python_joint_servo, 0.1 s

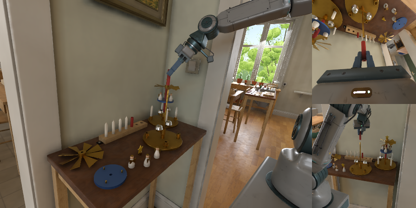R joints 82 28 90 110 -12 40 -31, 553 -4 322, 45 36 -82, -63 78 -1, 13. Torso joints 537. Base. Camera 103 500 369, 69 -67 -27, -67 -73 9
arm.servo_j([1.429, 0.496, 1.574, 1.928, -0.216, 0.704, -0.541])
arm.gripper.move(0.013)
torso.move(0.537)
base.move(0.000, 0.000, 0.000)

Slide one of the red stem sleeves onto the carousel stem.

arm.servo_j([1.451, 0.507, 1.586, 1.959, -0.217, 0.686, -0.552])
arm.gripper.move(0.000)
